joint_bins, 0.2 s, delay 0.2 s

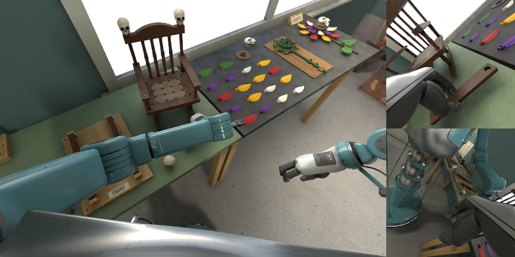R joints 69 75 -97 112 111 -43 -74, 327 -272 876, 1 1 -100, -2 100 1, 35, tips 15 22 125, 24 72 126, 7 71 126. L joints 46 -1 -71 69 2 -94 103, 492 22 801, 2 -2 -100, -77 -64 0, 21, tips 15 -27 124, 24 -63 125, 6 -63 125. Torso joints 356. Base. Camera 122 8 1399, 55 6 -84, 12 -99 0

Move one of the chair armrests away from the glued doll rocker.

128 128 128 128 128 128 128 92 128 128 128 128 128 128 128 128 128 129 127 123 121 131 133 132 17 128 128 128 128 128 128 128 128 128 128 128 128 128
